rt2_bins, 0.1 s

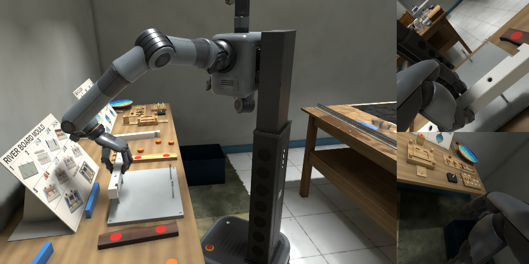R 373 -403 196, 0 0 -100, 100 0 0, 96, tips 17 -13 122, 29 106 123, 6 107 125, -18 107 121. L 264 565 117, 0 1 -100, 83 56 0, 20, tips 17 -27 123, 25 -64 125, 6 -63 124, -14 -61 121. Base. Camera -429 1174 590, 48 -80 -36, -86 -51 -2

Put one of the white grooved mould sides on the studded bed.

0 128 128 128 128 128 128 0 128 128 128 128 128 128 128 128 128 128 128 128 128 128 127 128 128 128 243 128 128 128 128 128 128 128 128 128 128 128 128 128 128 128
